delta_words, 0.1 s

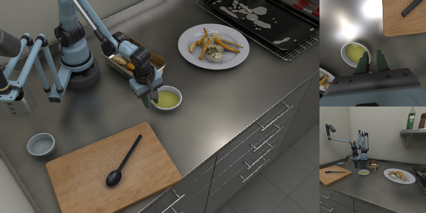R -41 871 769, 10 99 7, -86 12 -50, 25. Camera 942, -1 76 65, 100 1 0

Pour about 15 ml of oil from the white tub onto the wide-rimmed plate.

R right 6 away 19 ccw 5 tipright 1
